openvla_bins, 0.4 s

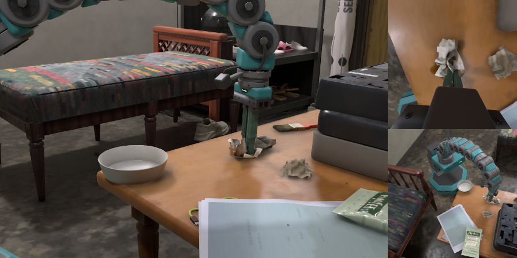R 116 41 985, -4 96 28, 49 27 -83, 3. Camera 355, 1 -95 -31

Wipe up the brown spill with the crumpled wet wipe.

123 126 136 126 127 131 16
